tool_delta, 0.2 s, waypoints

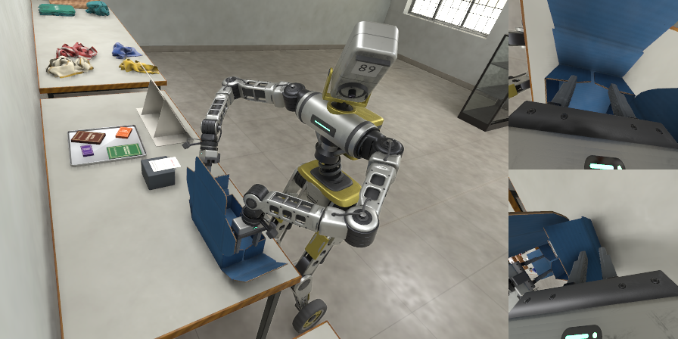R -76 775 958, 3 83 -56, -28 55 79, 23. L 88 806 693, -2 100 0, -86 -2 -51, 59. Base. Camera 892, 8 58 81, 99 -14 0

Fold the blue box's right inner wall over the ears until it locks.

R489469548504509461532 L503502513502501500501 B500500500
